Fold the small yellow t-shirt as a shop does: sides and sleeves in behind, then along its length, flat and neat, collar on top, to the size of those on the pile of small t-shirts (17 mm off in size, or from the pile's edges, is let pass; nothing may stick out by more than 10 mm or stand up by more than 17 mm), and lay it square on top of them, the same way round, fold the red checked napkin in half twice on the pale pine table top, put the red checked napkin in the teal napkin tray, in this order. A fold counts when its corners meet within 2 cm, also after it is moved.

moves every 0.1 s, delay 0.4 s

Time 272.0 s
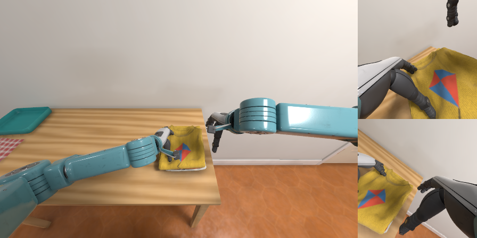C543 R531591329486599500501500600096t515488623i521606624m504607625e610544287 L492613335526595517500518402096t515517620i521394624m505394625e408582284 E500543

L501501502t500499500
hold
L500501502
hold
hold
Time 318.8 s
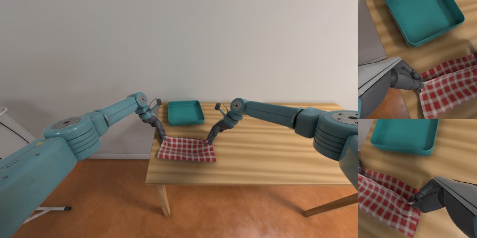C543 R537625346446558439504574567000t514544623i522550625m504549626e592553297 L482625354546558432496425434000t515455625i523449626m504455625e436561303 E500543

Rt502481502i499516500m501515500 L499498500t501520500i499486499m500482501
R500500500t501487501i499511500m501513500 L500499500m500487500
R500501501t500496501i499503500m501513501e499496500 L500501501501500500500t500505500i499497499m500489500
R500501501501500500500t500501500m500512502 L500501501m500489501
R500501501m500512502 L499501501t500499500m500490502
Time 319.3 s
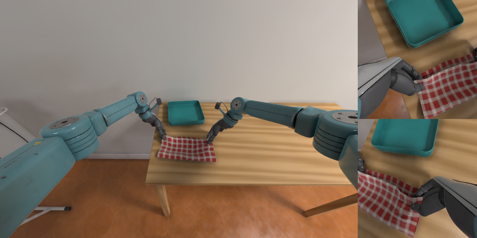C543 R536624347446558439504574567014t515531624i522562626m504559624e592552298 L482624354546558433496426433014t515467624i522437626m504440625e434561303 E500543

R501501501m500511503 L499501501t500499500m500491502
Lm500492503
Rm499509503 Lm500492503
Lm499493503
Rm499508503 Lm499493503
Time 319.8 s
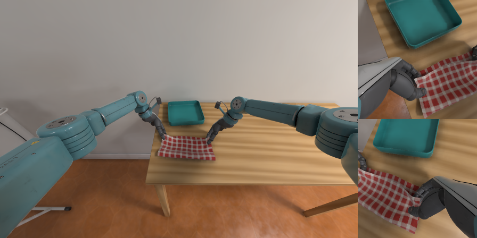C543 R536623347446559440504573568022t516528624i521566625m505565623e592551298 L482623354546559434496427432023t515472624i521434625m505435623e433560303 E500543

Rm499507503 Lm499494503
hold
Rm499506502 Lm499495502
R501504502500500500500 L500503501501500500500
R502504503502500499500m498506501 L499503502502500500500
R502504505503500499500 L498504504503500500500m500496500
R503504506504500499500m499506501 L498504505504500500500
R503504506504501500500 L498504505504500500500
R503504505504501500500 L497504505504500500500
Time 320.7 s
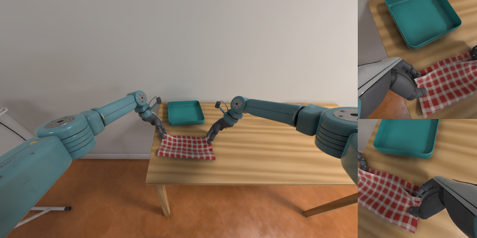C543 R537623348446561441504571570022t516528624i521566625m504566626e592551298 L482623355546561435496429430023t515472624i521434625m504433626e432560303 E500543

R503505505503500500500 L498504505504500499500
R503505506504500499500 L498504504504500499500
R502504506504500499500m500508502 L497503505504500500500
R502503506505500499500 L497503506505500500500m499494502
R503502506506500500500 L497502506506500500500
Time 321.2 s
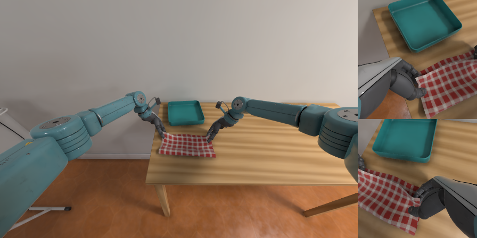C543 R537623351446564446505567574022t516528624i521566625m504565625e593551298 L481623357546565440495434425023t515472624i521434625m504435625e430561303 E500543

R503502506506500500500 L498502505506500500500
R503502506506500500500m499507502 L498501506506500500500
R502501506506500499500 L498501506506500499500
R502501506507500499500 L498500505507500499500e488497498
R502501505507500500500m499504501 L498500505507500499500m500498500
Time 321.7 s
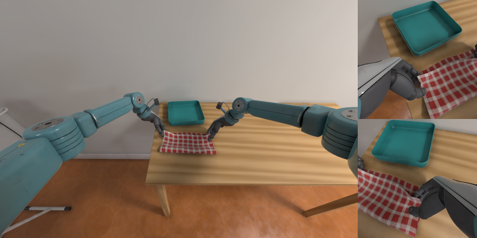C543 R539624354447570452505559581023t516528624i521566625m504567626e595550297 L480624360546571446495442419023t515472624i521434625m504434626e425561302 E500543

R502498504507500500500m500503501 L498497504507500500500
R502494503508500499500 L498493502507499500500m500502499
R502490503509500499500m501500500 L498489501508499499500m500504499
R502488502509499500500m500496499 L498488500509499499500
R502487502508499500500m500495498e509488495 L499488499509499499500
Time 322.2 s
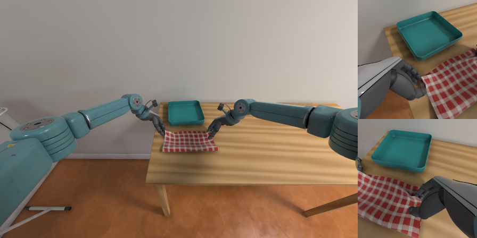C543 R539623357447576461506549587024t516528624i521566625m503569627e598549295 L479623363547576455494452413025t515472624i521434625m504430626e420560301 E500543

R502488501508499500500e508487496 L499488499509499500500
R500486500509499498500 L498487497508500501500
R500485496508498496500 L498485493508500503500
R499483494508497495500 L499483491508500505500
R500484493508497494500 L499483490508500506500
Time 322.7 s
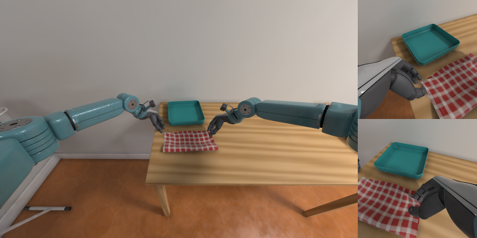C543 R541617358449582474505533594023t516528624i521566625m504566625e603543293 L478617363548583470496468405023t515472624i521434625m504434625e410557298 E500543

R500484493508497493500 L499484490508500506500
R500484493507497493500 L499484490508500506500
R500487495505498495500 L499488493506500504500e493489498
R500494498503499498500 L500494497503500502500
hold
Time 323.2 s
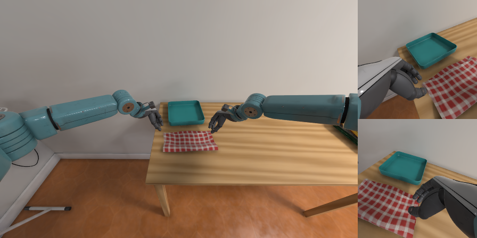C543 R541610356458589484503519598023t516528624i521566625m504566625e606535290 L477609360541589482498481402023t515472624i521434625m504434625e403551295 E500543

hold
hold
R504500496500500499500t500497500i500503500m500503500 L504501497501506502500t500504500i500497500m500497500
R508501492501499499500t500491500i500509500m500509500 L509502494502513503500t500509500i500491500m500491500
R510500490502499499500t500486500i500514500m500514500 L512502493503516503500t500514500i500486500m500486500
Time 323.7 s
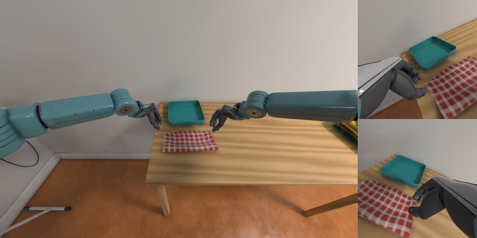C543 R541606355462592488502514599023t516528624i521566625m504566625e608532289 L477606358537592487499486401023t515472624i521434625m504434625e401548295 E500543

R510500490502500498500t500484500i500516500m500515500 L512502493503516503500t500517500i500483500m500483500
R510500491501500498500 L512502493503516503500t500518500i500482500m500482500
R510500492501500499500e508497492 L512502493503515503500t500519500i500482500m501482500
R510500491502499499500 L512502494503515503500t500516500i500486501m501482500
R510501491502499498500 L512502494503516503500t500516499i500486499m500484500
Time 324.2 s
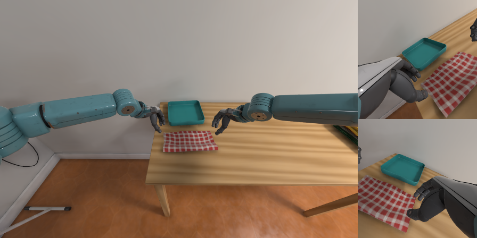C543 R545606351464593490502512599048t515516624i521579626m504579625e611532285 L481607355530594484479490403050t515485624i521421625m504421625e403548296 E500543

R510501491 L511502493503516503500
R509500491501500499500 L512502492503515503500i500495499
R510500491502500499500 L512502493503515503500e509497504
R510500491502500498500 L512502493503516504500
R510501491 L512501493503516504500
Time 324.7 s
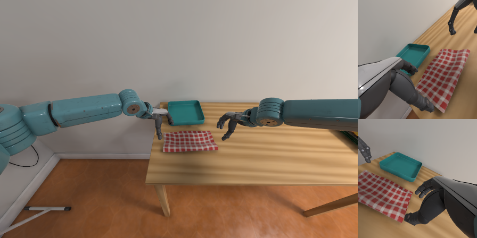C543 R550606346467594492501509600060t515510624i521584626m504584625e616532280 L487608351519597482450493413096t515511623i521396625m504394626e406548298 E500543

R510501491501500498500 L512502493503515503500
R509501490502499498500 L513504494504516501500
R508501490502500499500 L515506494504517501500
R508502490502500499500 L517507493504517500500
R507502490502500499500 L517507493504517500500
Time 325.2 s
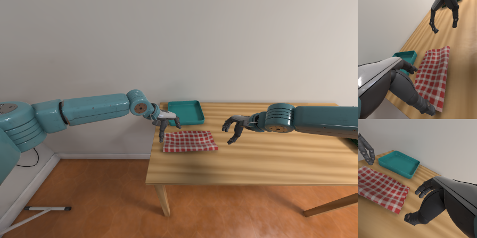C543 R555607342469595495501506600060t515510624i521584626m504584625e621533275 L492609348509598483430494428096t515512623i521396625m504393626e411548300 E500543

R508503489502500499500 L517506493504517500500
R508502489502500499500 L516507494505516500500
R507502489503500499500 L516507494505517500500
R507502490503500499500 L516507494504517500500
R507502490502500499500 L517507493504517500500e516505503
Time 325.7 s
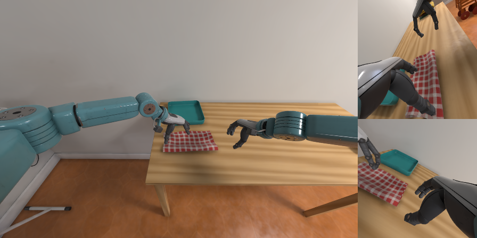C543 R559608337471596499501502600060t515510624i521584626m504584625e625535269 L501613345504599489412498453096t515512623i521396625m504393626e417552302 E500543

R507502490502500498500 L517507493505517500500
R508502490502500498500 L516507494505517500500
R507502490502500499500 L515506494504515500500
R505502493 L509504496502510501500
L504501499
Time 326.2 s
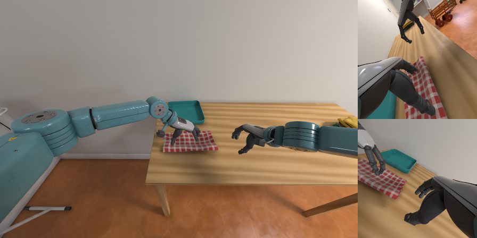C543 R563609331474596503501497600060t515510624i521584626m504584625e629537262 L509616341501600497402501482096t515512623i521396625m504393626e425556303 E500543

hold
hold
hold
hold
hold
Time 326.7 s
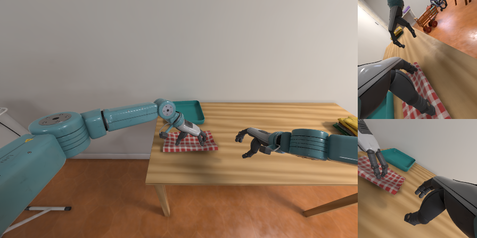C543 R565609329474597505501495600060t515510624i521584626m504584625e630538258 L513618340500600500400500497096t515512623i521396625m504393626e430558303 E500543

R500500501
R501500501
hold
hold
hold
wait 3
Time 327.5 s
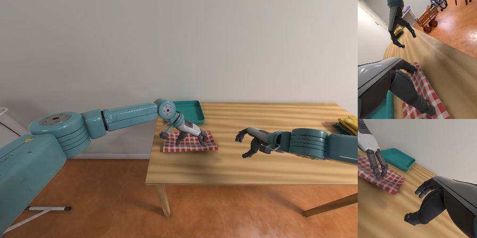C543 R566609329474597505501495600060t515510624i521584626m504584625e630538258 L513618340500600500400500497096t515512623i521396625m504393626e430558303 E500543

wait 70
L500504500500500499500
L499507500
L499509501
L500509501
L500509501
L500509501500500499500
L500509501
L500508501
L500508501501500499500
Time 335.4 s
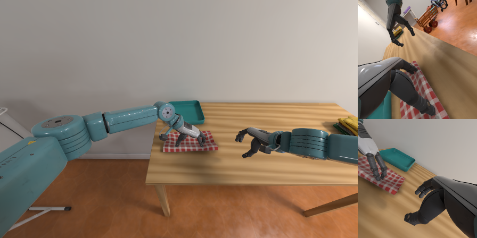C543 R566609329474597505501495600060t515510624i521584626m504584625e630538258 L513622340501600500400501497096t515512623i521396625m504393626e431561302 E500543

L500508500
L499506500
hold
hold
hold
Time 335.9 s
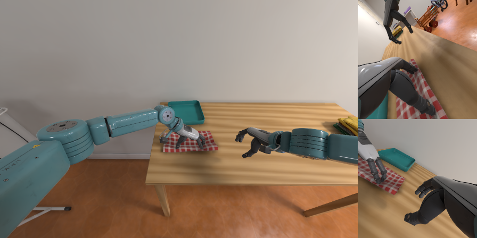C543 R566609329474597505501495600060t515510624i521584626m504584625e630538258 L513626341503600500400503497096t515512623i521396625m504393626e431564301 E500543

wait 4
L500501500
L500502500
hold
hold
L500502500
hold
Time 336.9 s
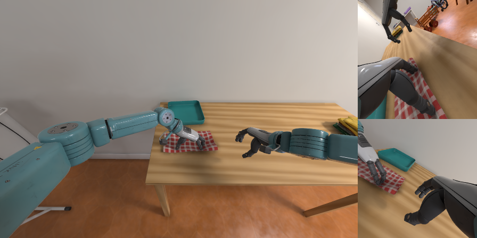C543 R566609329474597505501495600060t515510624i521584626m504584625e630538258 L513627341503600501400503497096t515512623i521396625m504393626e432564301 E500543

hold
L500502498500498500500
L501502495500493500500t501500500
L501502493499489500500i500498499
L501502491499488499500t502499500i500497499
L502502491500488499500
L502502491500488500500t502498500
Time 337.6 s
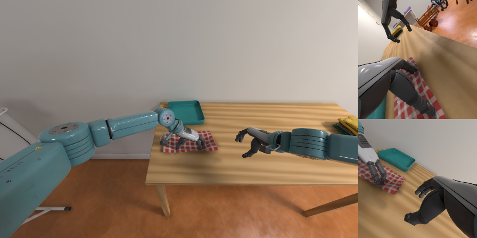C543 R566609329474597505501495600060t515510624i521584626m504584625e630538258 L513628340503600501400503495096t514513622i521396625m504393626e431564301 E500543

L502502491500487500500t502498500i500499500m501501500
R500500500 L502502491500484500500t502497500
L502502491499482499500t502496501
L503502491499481499500m500501500
L503503492500481500500
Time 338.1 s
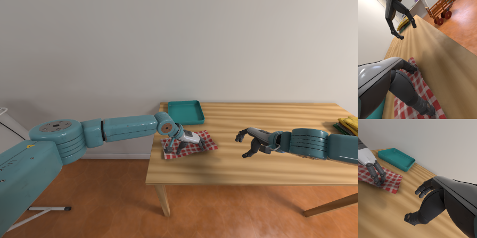C543 R566609329474597505501495600060t515510624i521584626m504584625e630538258 L514628336502600501404503474096t515512622i521394624m504393625e427562301 E500543

L503503492500481500500
L503502493500482499500
L503503494500483499500
L503503495500484499500t503499500
L502502496500485500500
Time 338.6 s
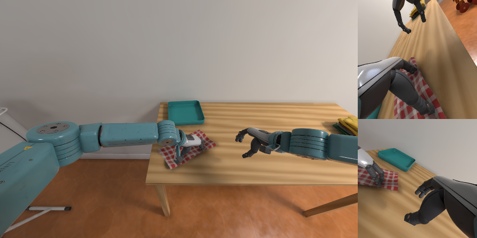C543 R566609329474597505501495600060t515510624i521584626m504584625e631538258 L515628333502600502417502445096t515509623i521394624m505393625e426565300 E500543

L502502497501485500500
L503502497501484500500
L503502496500484499500m499501500
L502503496500484499500m499500500
L502502497501485500500
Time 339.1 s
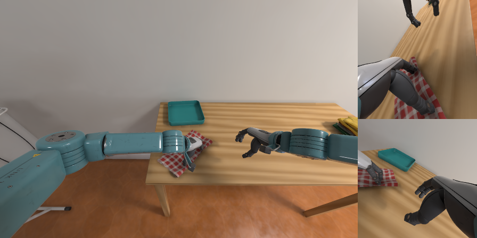C543 R566609329474597505501495600060t515510624i521584626m504584625e630538258 L517628330501600502436502423096t516509623i521394624m505393625e429571298 E500543

L503502498501485500500
L503502498501484500500
L502503498500484500500
L502502498500485500500
L503502499501485500500
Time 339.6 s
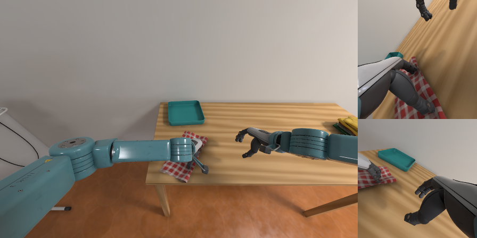C543 R566609329474597505501495600060t515510624i521584626m504584625e631538258 L518628329501600503459503409096t516509622i521394624m504394625e435576297 E500543

L503502499501484500500
L503502499501484500500
L502502499501488500500
L501503499501493500500
L500503499
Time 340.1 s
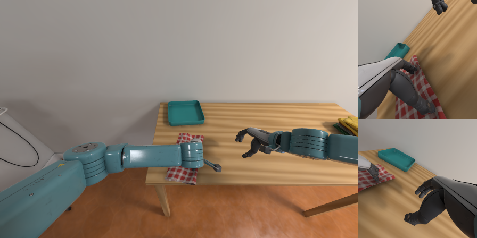C543 R566609329474597505501495600060t515510624i521584626m504584625e631538258 L519628329500600503485503401096t516509622i521394624m504393625e443579295 E500543

hold
L500503499500500500500
Lt501499501
hold
Lm501500500
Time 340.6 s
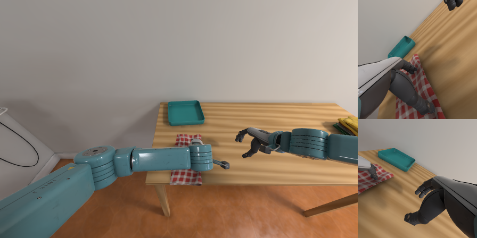C543 R566609329474597505501495600060t515510624i521584626m504584625e631538258 L519628328500600503499503400096t516508622i521394624m504393625e446580294 E500543

hold
hold
hold
hold
hold
hold
hold
hold
hold
hold
Lt502500500
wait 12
Lt501500500
hold
hold
hold
Lt501499500
hold
hold
hold
hold
Lm499501500
hold
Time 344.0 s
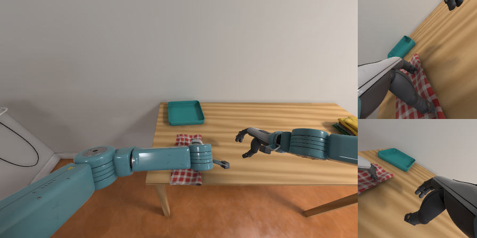C543 R566609329474597505501495600060t515510624i521584626m504584625e631538258 L519628328500600502499502400096t516508623i521394624m504394625e446580294 E500543

hold
hold
hold
hold
Lt502499501
Lm501500500
hold
hold
L500503500t502500500
hold
hold
hold
hold
hold
hold
Lt501499500
hold
hold
hold
Lt501498500
hold
Lm499500500
hold
hold
hold
hold
Lt502499501
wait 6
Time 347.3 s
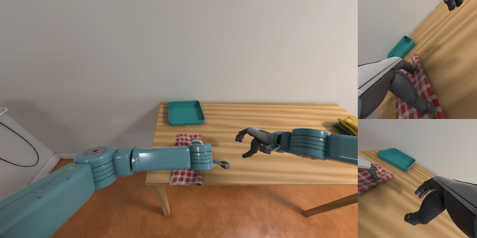C543 R566609329474597505501495600060t515510624i521584626m504584625e631538258 L519628328500600502499502400096t516508623i521394624m504394625e446580294 E500543

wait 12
Lt501499500
hold
hold
Lt501500500
hold
hold
hold
hold
hold
L500502498
L500503497501499500500
L499503496
L499503495500499500500t502500500
L499503495500498500500
L499503495501498500500
L500502494501498500500m501500500
L500503495
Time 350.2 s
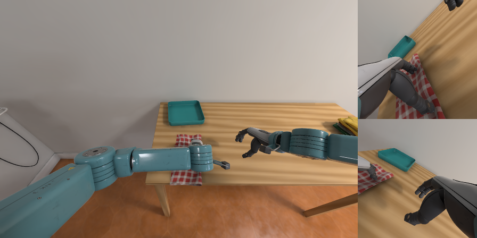C543 R566609329474597505501495600060t515510624i521584626m504584625e630538258 L519628327500600503500503400096t516508623i521394624m504394625e446580294 E500543

L500503495501498500500
L499502495
L499503494500498500500
L499503495
L500503495500499501500
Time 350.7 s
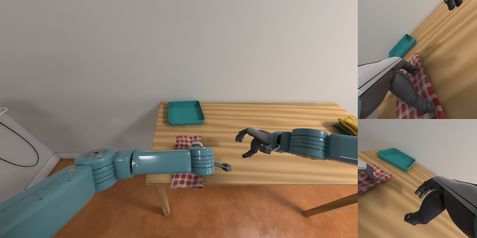C543 R566609329474597505501495600060t515510624i521584626m504584625e631538258 L519628325500600503504503400096t517508623i521394624m504394625e446581293 E500543

hold
hold
L500502499501500500500t499500500
hold
hold
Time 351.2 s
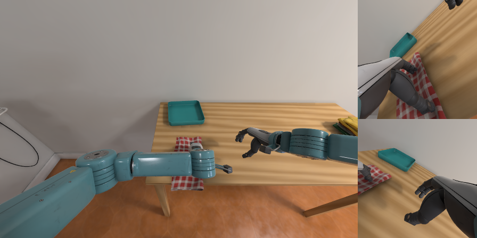C543 R566609329474597505501495600060t515510624i521584626m504584625e631538258 L519628323500600502506502400096t517508623i521394624m505394625e447582292 E500543

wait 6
R500502497t500497500i500503500m500503500 L499499499t498488503i500508501m500504500
R500503493t500495500i500505500m500505500 L499495499t498488502i500513501m500510500
R500504492 L500492500t499491501i500514501m500513500
R500504492 L500490500t500497500i500505500m500512500
R499504492 L501490500t500499500i500504500m499505500
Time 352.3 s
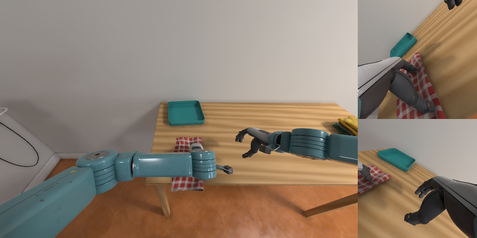C543 R566610328474597505501496600062t515508624i521586626m504585625e631538258 L519627323500600503506503400090t516503624i521399625m505396625e447582292 E500543

R499504492501500500500 L499491500t500501500i500501500m499500500
R494505490503500501500 L490492497503501497500t500487500i500510500m500504500
R488506488506499502500 L480493493507502494500t500500499i500501500m500503500
R484506488507499502500 L475495491509502492500t500492500i500506500m500504500
R483506488507500502500 L475495491509502492500t500506500i500496500m500501500e462503496
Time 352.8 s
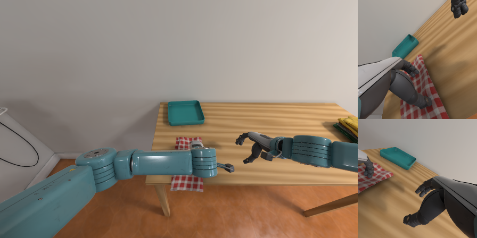C543 R565612324474597505501495600069t515505624i521589626m504589625e632540255 L519623323500600503506503400073t515496625i521410625m504408625e447581293 E500543

R483506488507500502500 L475495492509502493500t500504500m500499500e462500495
R484506487508499503500 L476495492509503493500m500499500
R482506487509499503500 L481498489509503493500
R480505486510499503500 L486500486510504493500
R479504487511499503500 L489501485510504493500
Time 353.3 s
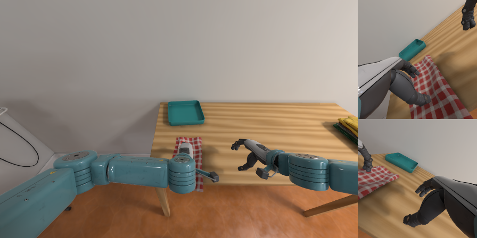C543 R558615318471594516501483599069t515505624i521589626m504589625e631545255 L507619320513598518503518402067t515494625i521412626m504411625e429583291 E500543

R479503487511499504500 L490501485510503494500
R479503486511498504500e491519511 L490501485510503494500
R479504486511498503500e489520513 L489501486511504493500
R479504487511498503500e487523513 L489502486511504493500
R479505486511499503500 L490502485511504494500
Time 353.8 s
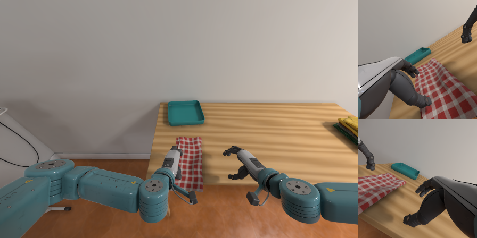C543 R547617312466588532501466594069t515505624i521589626m504589625e629553259 L500619313526590533500535406070t515496624i521411626m504411625e415585285 E500543

R479507485512498503500 L494505484512504494500e489505487
R479509483513497504500 L498508483513504494500
R479510483514497504500 L501511482514504495500
R479510483515497504500 L501511481514504495500
R479510483515497504500 L501511482515504495500
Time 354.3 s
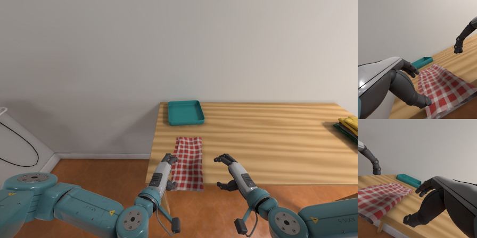C543 R536619305460578548500447585069t515505624i521589626m504589625e622566265 L496619306539578549499553415070t515496624i521411626m504411625e405588277 E500543

R479511483514497503500 L500511483514504495500
R484513487512498502500e482527493 L500514487512503497500e507509493
R489517492510499501500e484523492 L500517492511501499500e510509495
R491519495509500500500 L501518495510500500500e512510494
R491517496509500500500 L500517495508500500500e511510494
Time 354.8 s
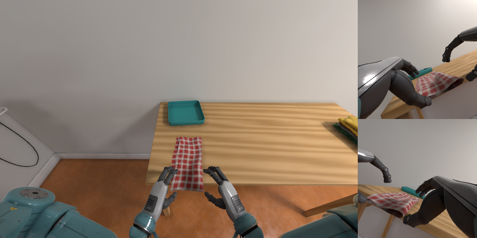C543 R525623297452560564501427568069t515505624i521589626m504589625e611582265 L496624297550560563499573432070t515496624i521411626m504411625e405594269 E500543

R494511498506500500500 L500511497505500500500e507506496
hold
hold
L500500500500500500500
hold
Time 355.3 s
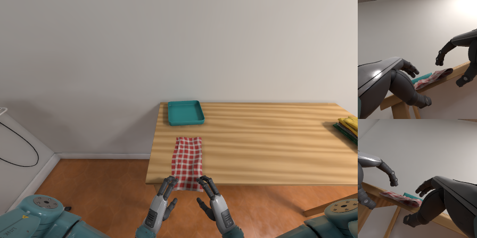C543 R520631294451548573501417555069t515505624i521589626m504589625e603592263 L496632294551548571500583444070t515496624i521411626m504411625e410598267 E500543

hold
R500500503t500506500i500496500m500495500 L500500504t500495500i500504500m500505500
R500500506 L500500507
R500501507t500506500i500496500m500495500 L499500508t500495500i500504500m500505500
R500501507i500495500m500497500 L499500508t500496500i500504500m500504500
R500500507t500507500 L500500508t500496500m500501500
R500500507t500501500i500499500 L501500507t501485499i500510500m500505500
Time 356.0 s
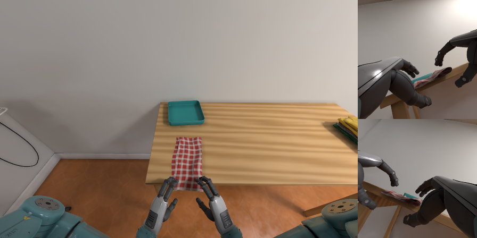C543 R520631295451548573501417556065t515507624i521587626m504586625e603592263 L496632295551548572500583445066t515494624i521413626m504413625e410598267 E500543

R500500507t500505500i500496500m500497500 L501499507t500499500i500501500m500501500
R499501507t499498500i500499500m500499500 L500499507
R499501507499499500500 L499500508499500500500i500497500
R500500507i500501500 L500500507
R500498505t500498500i500501500 L500498505
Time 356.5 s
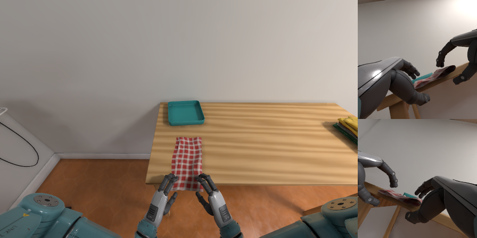C543 R520631299451548573501417556054t516514624i521582626m504582625e603591264 L496632299551548571500583444048t516483624i521421626m504419625e410597269 E500543

R500496503 L500496502
R500495501 L500495501
R500495501 L500495501
R500496500 L500496501
R500496500 L500496500
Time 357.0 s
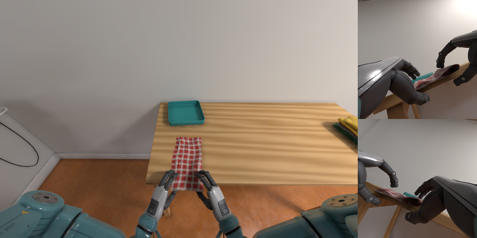C543 R519631302450549572500417556054t515512624i521581626m504581625e603590266 L496631302551549571500583444055t515488624i521418626m504418625e409596270 E500543

R500496500 L500496500
R500496500 L500496500
R500496499 L500496500
R500496499 L500496500e500498504
R500496500 L500496500
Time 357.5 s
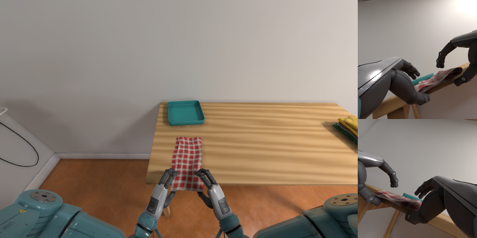C543 R519629302450549572500417556055t515512624i521581626m504581625e604589266 L496629302551549571500583444055t515488624i521418626m504418625e408595270 E500543

R500496500 L500495499
R500495499 L500495499
R500495499 L500496499
hold
L500499500
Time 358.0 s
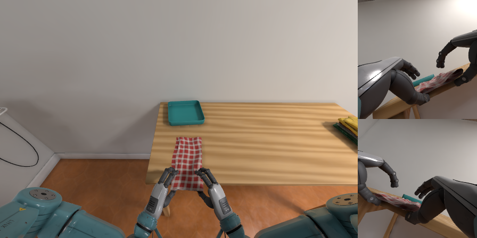C543 R519626302450549572500417556055t515512624i521581626m504581625e605588266 L496626302551548571500583444055t515488624i521418626m504418625e408594271 E500543

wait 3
R500500499t500505500i500495500m500495500 L500501499t500494500i500505500m500505500
R499501498501501500500 L500501497501500501500
R499501498t500505500i500495500m500495500 L501501497i500505500m500505500
R500501498t500504500i500495500m500495500 L501501498t500496500i500506500m500505500
R500501498t500504500i500495500m500495500 L500501498t500496500i500506500m500505500
